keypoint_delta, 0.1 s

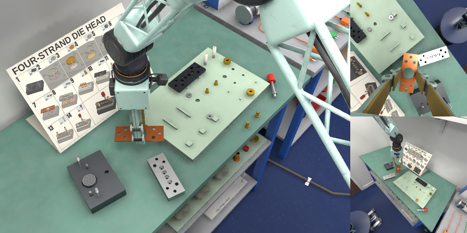R -102 934 674, 0 100 0, 2 0 -100, 53. Camera 1041, 0 79 61, 100 0 0

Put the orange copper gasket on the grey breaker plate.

R478495478509499491489499511
